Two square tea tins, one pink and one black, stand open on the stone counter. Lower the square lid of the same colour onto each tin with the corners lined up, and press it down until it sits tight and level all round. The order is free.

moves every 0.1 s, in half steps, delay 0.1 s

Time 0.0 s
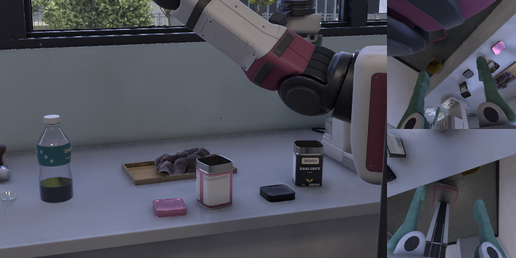C514 R630586606500600500596500471100e651549552 L548553539500600500404500529100e492506520

hold
L501500503
L500500507503498499500
L499500519505494496500
L497500537509492494500
L496502563514484490500
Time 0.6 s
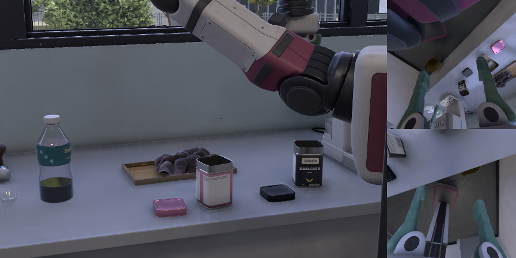C514 R630586606500600500596500471100e651549552 L548553542502600503404501526100e492507522

L493506588519474486500
L491510604520468485500
L493512612520462482500
L491516611516458480500e493552541
L491520604514454480500e501576559
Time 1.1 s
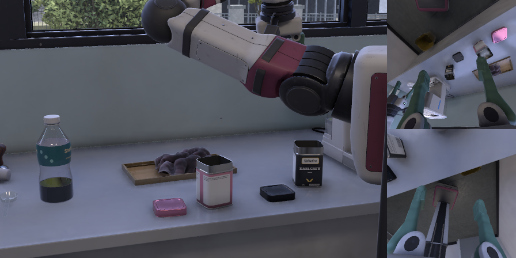C514 R630586606500600500596500471100e651549552 L546556569513597520401513499100e488521534

L492528599510452482500e511592568
L493536598505450482500
L494546596501446481500
L496554587497446483500
L498562577493446485500
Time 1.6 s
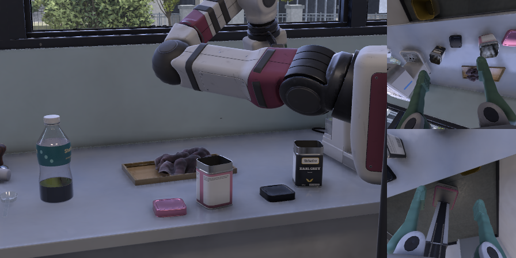C514 R630586606500600500596500471100e651549552 L544566595518593531416531456100e491543549

L499570568490444486500
L502576560488444489500
L505582549484444491500
L510586538481444492500
L513590526479446495500
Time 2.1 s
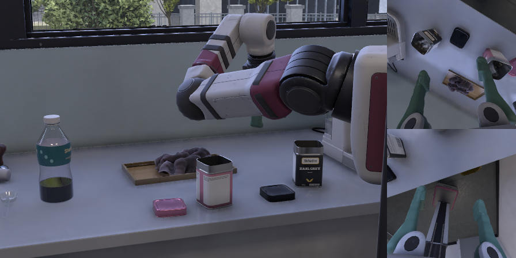C514 R630586606500600500596500471100e651549552 L544584611514595528449531419100e503564559

L517592517478446500500
L520590506477446501500
L522586496479446502500
L521580488479448502500
L516564484482456505500
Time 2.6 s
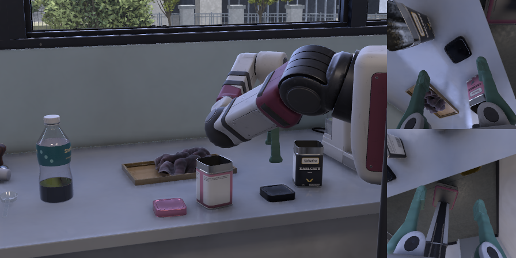C514 R630586606500600500596500471100e651549552 L550612614504599509502509400100e517580563

L510546485487464505500
L505528489492472502500
L503514492496482502500
L501506496499490502500
L499504497
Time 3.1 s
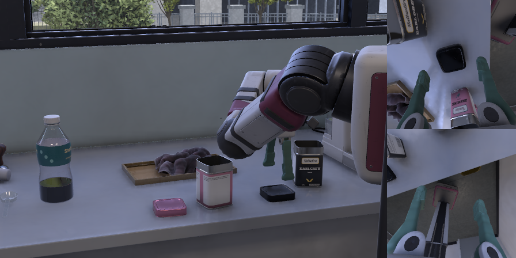C514 R630586606500600500596500471100e651549552 L552621611500600500530500404100e523586563

hold
L500502500
hold
hold
L500500500
L500510500
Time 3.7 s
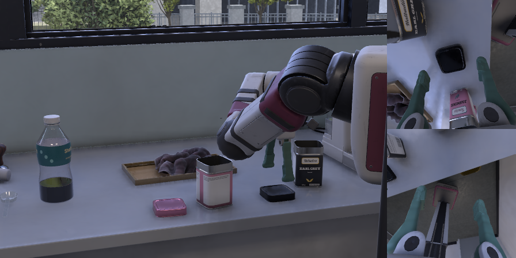C514 R630586606500600500596500471100e651549552 L552622611500600500530500405100e523586562

L500524500
L500536500
L499544502
L499542502500502500500
L500534500500502500480
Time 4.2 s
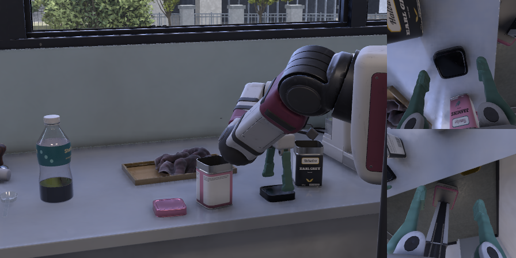C514 R630586606500600500596500471100e651549552 L552629612500600500530500405100e524589560

L501522498
L500512500
L500504500
hold
L500500500500500500466
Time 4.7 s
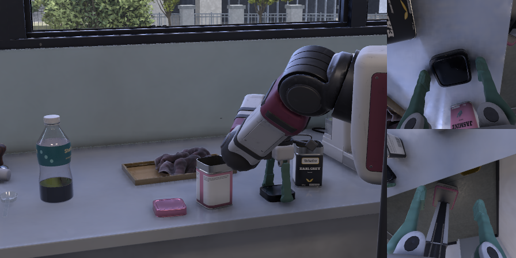C514 R630586606500600500596500471100e651549552 L552635612500600500529500404097e525591559

hold
hold
hold
hold
hold
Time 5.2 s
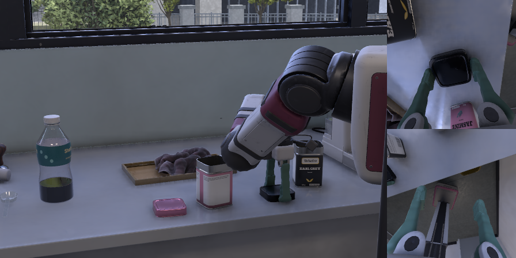C514 R630586606500600500596500471100e651549552 L552635612500600500529500404077e525591559

L501488498
L500474500501498498500
L501456503502490497500
L502440504503480495500
L505432506505466493500
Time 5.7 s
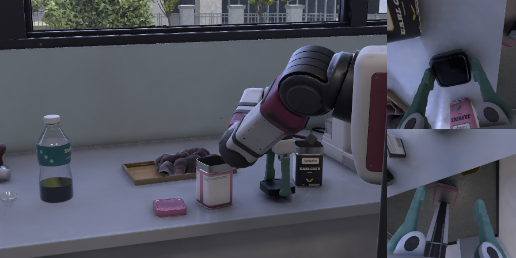C514 R630586606500600500596500471100e651549552 L552630612501600501533500405077e524589560

L507432507504452491500
L508434510504446488500
L510434514503444485500
L518438523501444484500
L527446531499444487500
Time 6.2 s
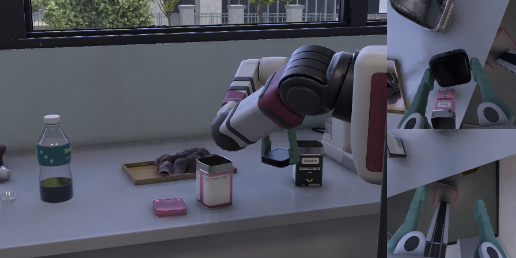C514 R630586606500600500596500471100e651549552 L554611615509599507570499428077e520581564

L539462539497444491500
L548476543496444492500
L550484544496444495500
L549488541494448498500
L549490539494458498500
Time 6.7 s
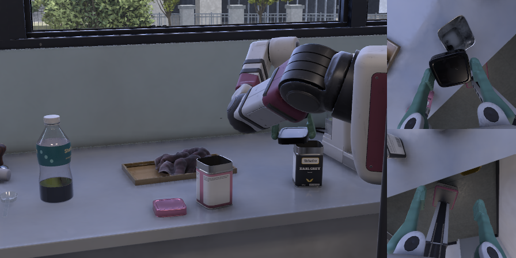C514 R630586606500600500596500471100e651549552 L564601625513599510596490475077e531574573

L544492535496470499500
L531494526500484500500
L519496515
L508500506500500500500
L501502503
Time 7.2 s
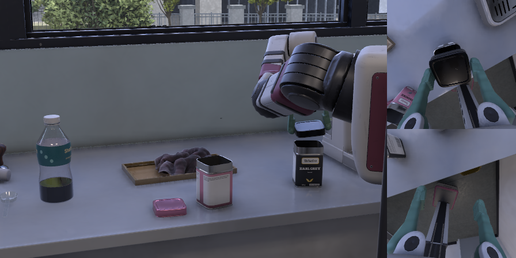C514 R630586606500600500596500471100e651549552 L574599633511599509599489499077e543567578

L499502502
L500502500
hold
hold
hold
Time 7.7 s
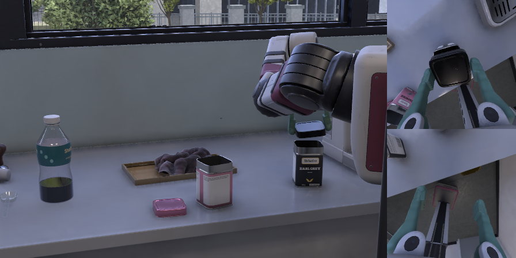C514 R630586606500600500596500471100e651549552 L575600634511599509599489499077e544567578

L497514501497500505500
L495526504494500508500
L498532506497500508500
L501530503498500506500
L500520500
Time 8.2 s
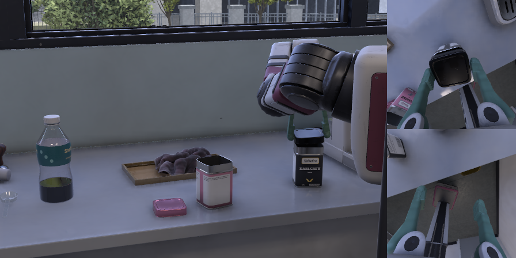C514 R630586606500600500596500471100e651549552 L574605634507600506600493499077e546567579

L501510503
L502504504
L505502503
L503504502
L502506501
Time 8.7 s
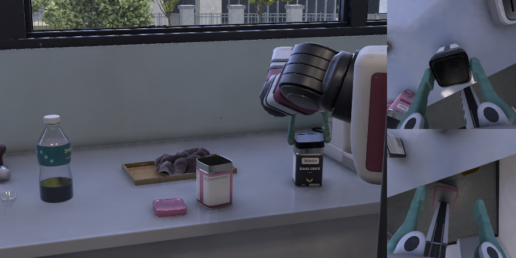C514 R630586606500600500596500471100e651549552 L575608635506600506600495499077e548567579

L501510498
L501510498
L500506500
hold
hold
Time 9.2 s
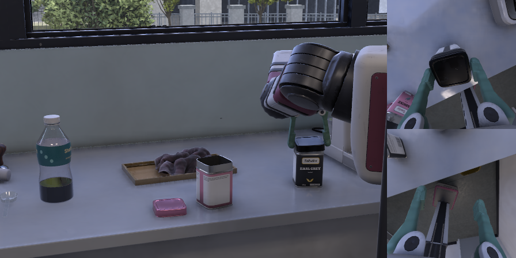C514 R630586606500600500596500471100e651549552 L575610635506600506600494499077e548568578

hold
L498502499495500504500
L498504499492500509500
L500508500493500507500
L501514498495500507500
L502522501498500503500
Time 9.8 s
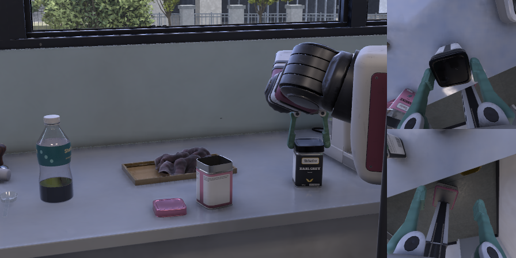C514 R630586606500600500596500471100e651549552 L575611635502600501600498499077e551564580

L501534503
L499540504
L498540506
hold
hold
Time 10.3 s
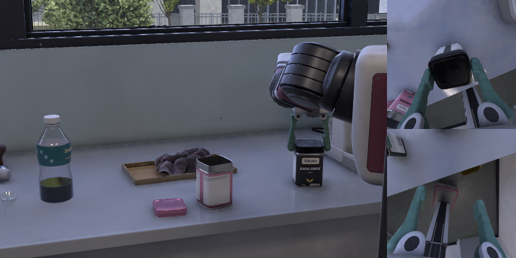C514 R630585604500600500596500471100e651549552 L575613635500600502600500499078e552563580

hold
hold
L499524502
L499516502
L498506499
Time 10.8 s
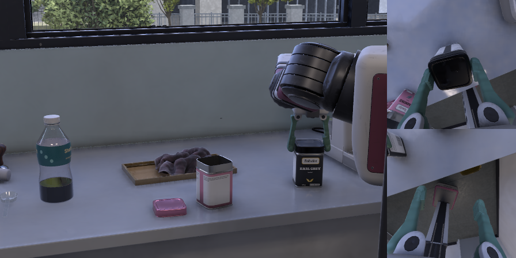C514 R630585604500600500596500471100e651549552 L575613635500600501600500499078e552563580

L499498497
L499492497
L499486497
L501486498
L501492498
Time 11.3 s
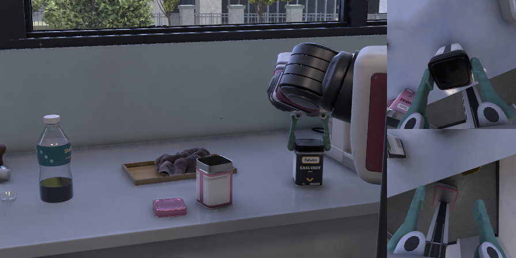C514 R630586606500600499596500471100e651549552 L575612635500600500600500499078e552564580

R501500498
L500498500
hold
hold
L501502498
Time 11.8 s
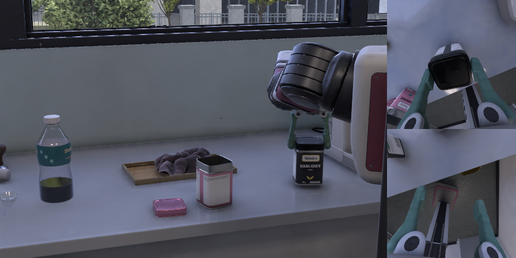C514 R630586606500600500596500471100e651549552 L575612635500600500600500499078e552564580

L501508498
L501510498
L500506500500500500522
hold
L498500499
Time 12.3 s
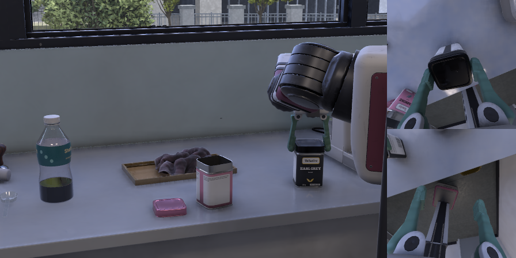C514 R630586606500600500596500471100e651549552 L575613635500600500600500499078e552564580

hold
hold
hold
hold
hold
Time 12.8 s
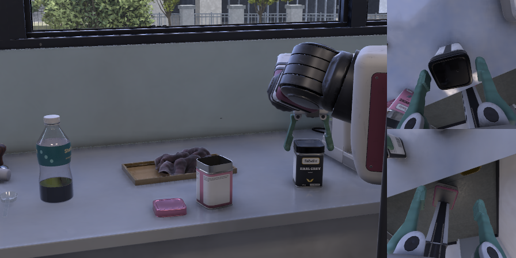C514 R630586606500600500596500471100e651549552 L575613635500600500600500499100e552564580

hold
hold
L498488499
L495476497501500498500
L481460492503498495500
L464450485504498491500
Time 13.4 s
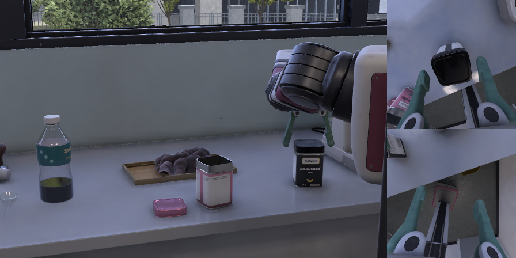C514 R630586606500600500596500471100e651549552 L574610635501600501600499499100e551564580

L441452473506498487500
L420464464507496486500
L409476456506494487500
L407484455501492491500
L408492453498492499500
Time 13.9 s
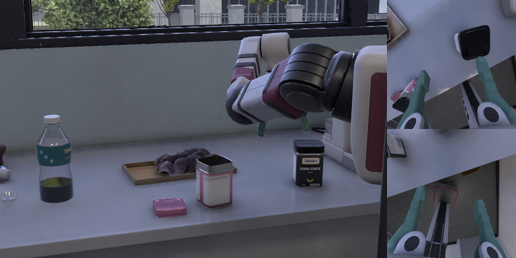C514 R630586606500600500596500471100e651549552 L554599626512599508599488503100e528570574

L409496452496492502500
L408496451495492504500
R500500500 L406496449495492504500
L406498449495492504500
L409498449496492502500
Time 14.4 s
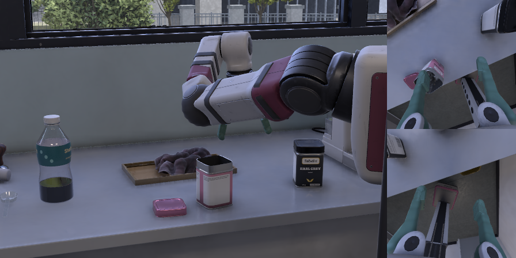C514 R630586606500600499596500471100e651549552 L531598614510599507599490510100e505567560

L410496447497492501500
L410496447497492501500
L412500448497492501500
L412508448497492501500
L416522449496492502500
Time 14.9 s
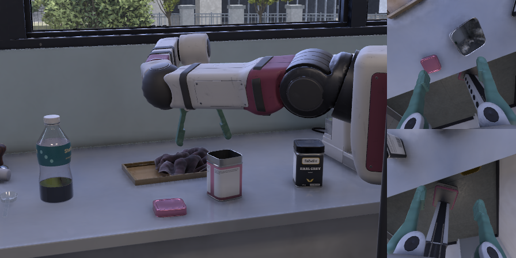C514 R630586606500600500596500471100e651549552 L504598599508600505598491519100e487554541

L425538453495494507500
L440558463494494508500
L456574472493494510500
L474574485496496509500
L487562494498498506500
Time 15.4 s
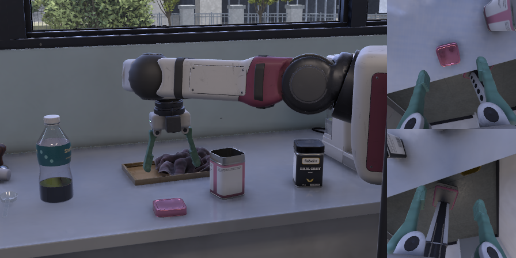C514 R630586606500600500596500471100e651549552 L487613588502600501597498525100e482547530

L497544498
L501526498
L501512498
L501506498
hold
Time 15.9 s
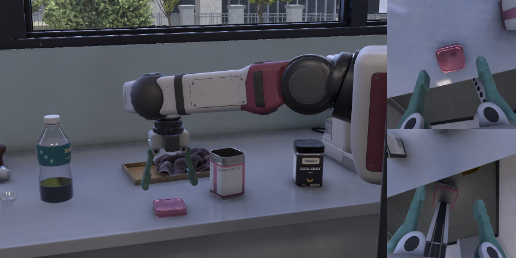C514 R630586606500600500596500471100e651549552 L486622588500600500597500525100e482556530

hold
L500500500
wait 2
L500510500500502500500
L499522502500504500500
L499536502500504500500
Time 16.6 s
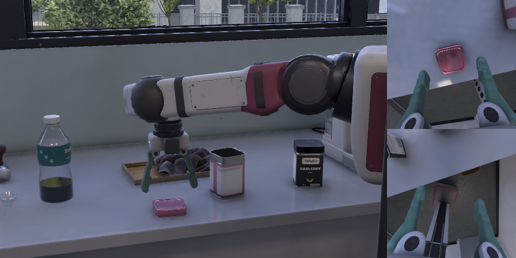C514 R630586606500600500596500471100e651549552 L486623588500600500597500525100e483558529

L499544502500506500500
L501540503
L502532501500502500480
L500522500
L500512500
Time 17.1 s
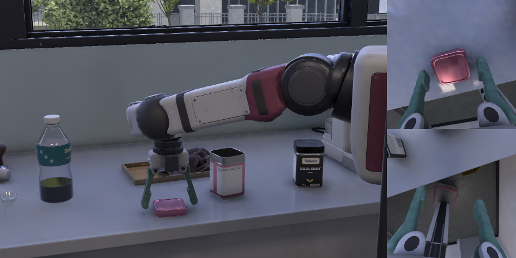C514 R630586606500600500596500471100e651549552 L486634588501600500598499521100e485566530

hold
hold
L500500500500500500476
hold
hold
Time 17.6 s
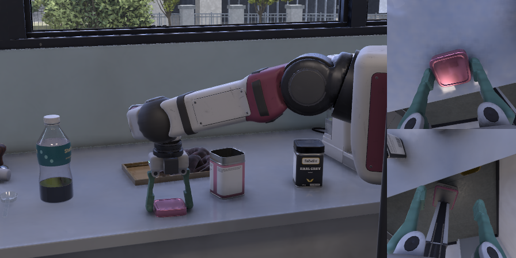C514 R630586606500600500596500471100e651549552 L486635589500600500598500521078e485568530

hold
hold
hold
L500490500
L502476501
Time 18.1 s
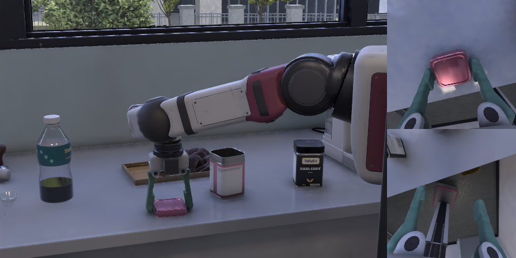C514 R630586606500600500596500471100e651549552 L486635589501600500598499521077e485568530

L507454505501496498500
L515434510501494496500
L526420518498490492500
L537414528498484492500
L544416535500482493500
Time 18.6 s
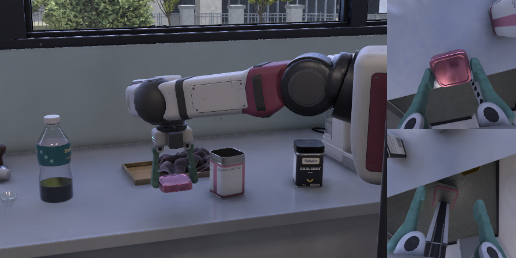C514 R630586606500600500596500471100e651549552 L490618592504600500596496527077e484559532

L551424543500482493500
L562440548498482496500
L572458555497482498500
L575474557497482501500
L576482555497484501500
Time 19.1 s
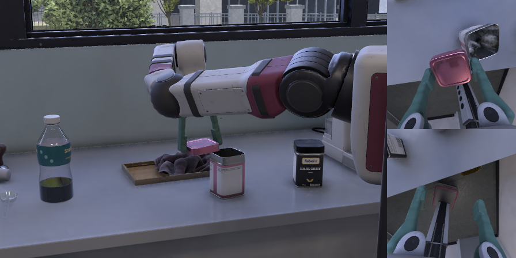C514 R630586606500600500596500471100e651549552 L506601605508600500590493544077e490559546

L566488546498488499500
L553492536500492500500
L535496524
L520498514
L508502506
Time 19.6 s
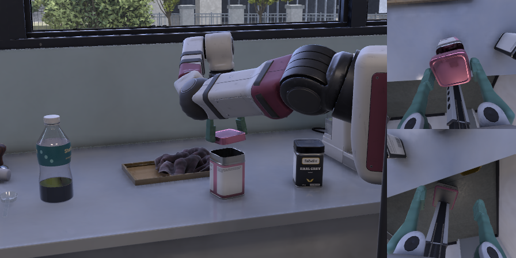C514 R630586606500600500596500471100e651549552 L521599615508600499586494551077e504564561

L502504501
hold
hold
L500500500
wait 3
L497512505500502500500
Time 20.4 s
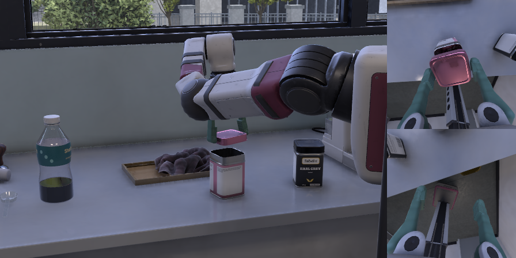C514 R630586606500600500596500471100e651549552 L521600616508600499586493551077e505565561

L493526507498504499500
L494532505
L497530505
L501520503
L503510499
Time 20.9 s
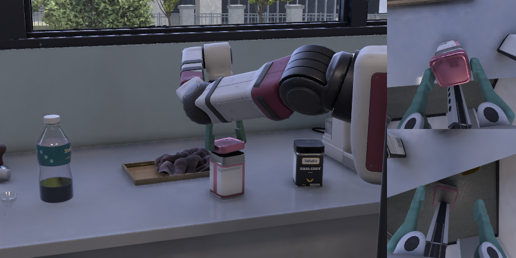C514 R630586606500600500596500471100e651549552 L520606617509600498587493550077e506567561

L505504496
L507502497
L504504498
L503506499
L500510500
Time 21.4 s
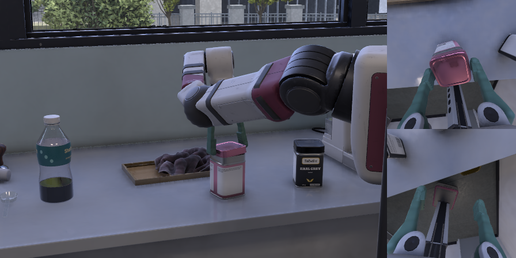C514 R630586606500600500596500471100e651549552 L521608617508600498587493550077e506568561

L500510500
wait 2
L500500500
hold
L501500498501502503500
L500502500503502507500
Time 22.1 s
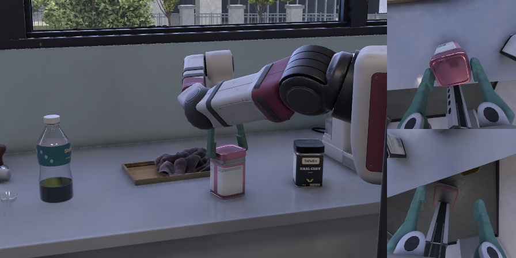C514 R630586606500600500596500471100e651549552 L521610617509600498587493550077e507569561

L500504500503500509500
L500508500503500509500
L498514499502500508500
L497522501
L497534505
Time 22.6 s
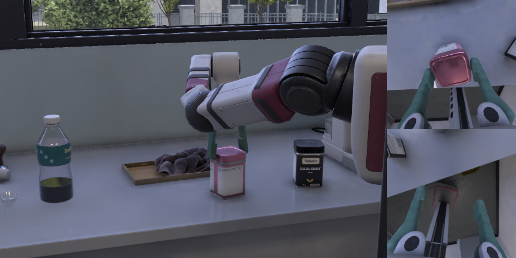C514 R630586606500600500596500471100e651549552 L521611617501600501587499549077e507571561

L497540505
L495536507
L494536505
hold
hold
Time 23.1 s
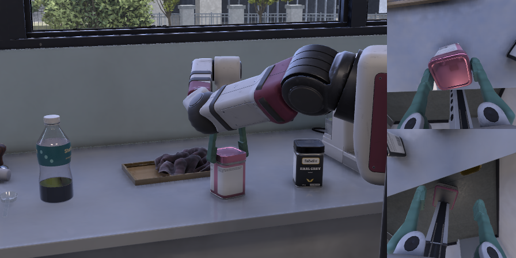C514 R630585604500600500596500471100e651549552 L521613617500600502587499549078e508572560

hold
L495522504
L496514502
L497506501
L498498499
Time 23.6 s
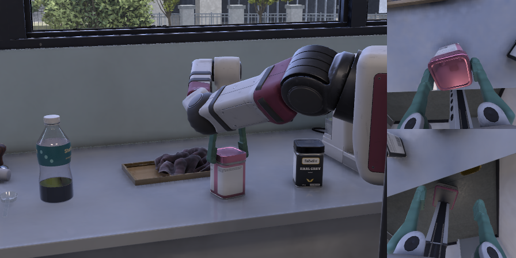C514 R630586605500600500596500471100e651549552 L521614617501600501587499549078e507572560

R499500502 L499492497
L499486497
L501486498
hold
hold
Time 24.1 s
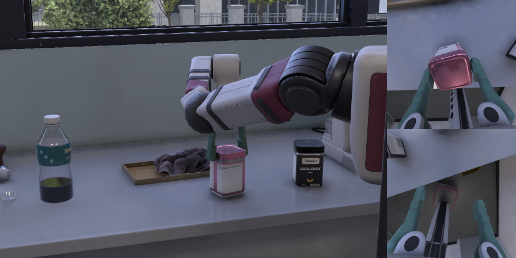C514 R630586606500600500596500471100e651549552 L521612617501600500587499549078e507571560

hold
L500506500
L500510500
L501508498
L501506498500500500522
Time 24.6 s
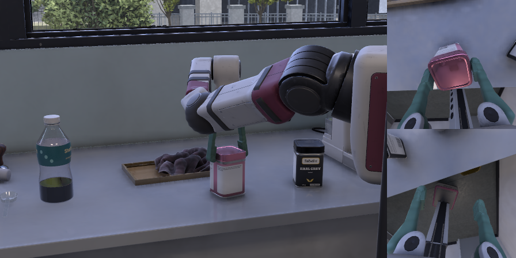C514 R630586606500600500596500471100e651549552 L521613617501600500587499549078e507572560

hold
hold
hold
hold
hold
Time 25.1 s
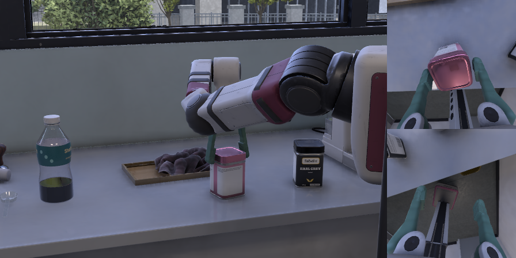C514 R630586606500600500596500471100e651549552 L521614617501600500587499549085e507572560

hold
hold
L500498500
L500488500
L500472500
